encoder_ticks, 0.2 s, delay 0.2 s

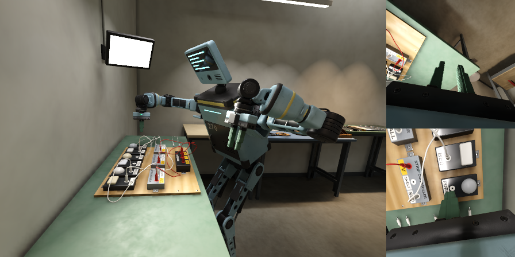R joints 120 68 -89 105 99 -83 146, 491 -346 142, 8 20 -98, 94 -33 1, 0. L joints 148 89 -95 127 -81 102 -139, 368 419 243, 20 1 -98, -3 100 0, 27. Torso joints 413. Base. Camera 849 909 443, -51 -83 -21, -86 51 5
3414,2822,1030,3248,3173,1100,3714,0,3729,3061,970,3497,1130,3209,464,27,413,0,0,2048

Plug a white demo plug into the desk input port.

3431,2909,1069,3266,3217,1093,3729,22,3729,3061,970,3498,1130,3209,464,27,413,0,0,2048
